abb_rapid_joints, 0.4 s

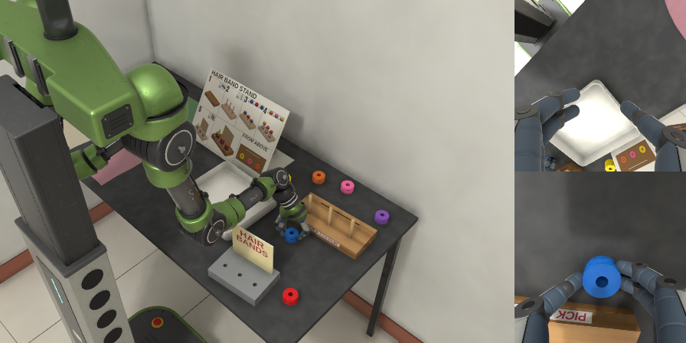R joints -7 9 71 -41 -75 -91, 528 -235 804, 0 0 -100, -30 95 0, 38, tips 0 -27 145, 12 27 147, -12 29 146. L joints -17 -20 132 -34 -91 -125, 360 201 993, 0 0 -100, 71 71 0, 50, tips 0 34 145, 12 -33 146, -12 -33 146. Torso joints 746. Base. Camera -394 -983 2214, 52 51 -69, 70 -71 0
T_ROB_R: MoveAbsJ [-7.2,9.2,70.7,-40.9,-75.4,-91.3], vmax, fine, tool0;
T_ROB_R: g_MoveTo 37.8;
T_ROB_R: Set_thumb [0.0,-27.0,144.8];
T_ROB_R: Set_index [11.5,27.0,146.6];
T_ROB_R: Set_middle [-11.5,28.6,146.3];
T_ROB_L: MoveAbsJ [-16.8,-19.9,132.1,-34.4,-90.6,-125.2], vmax, fine, tool0;
T_ROB_L: g_MoveTo 50.0;
T_ROB_L: Set_thumb [0.0,34.0,145.0];
T_ROB_L: Set_index [11.5,-33.1,146.4];
T_ROB_L: Set_middle [-11.5,-33.1,146.4];
Set_torso [746.3];
Set_base [0.0,0.0,0.0];

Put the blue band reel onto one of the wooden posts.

T_ROB_R: MoveAbsJ [-7.2,8.4,75.3,-40.3,-78.1,-93.7], vmax, fine, tool0;
T_ROB_R: g_MoveTo 22.8;
T_ROB_R: Set_thumb [0.0,-17.6,142.4];
T_ROB_R: Set_index [11.5,18.3,144.6];
T_ROB_R: Set_middle [-11.5,20.8,144.5];
T_ROB_L: g_MoveTo 49.8;
T_ROB_L: Set_thumb [0.0,34.4,144.8];
T_ROB_L: Set_index [11.5,-32.8,146.3];
T_ROB_L: Set_middle [-11.5,-32.8,146.3];
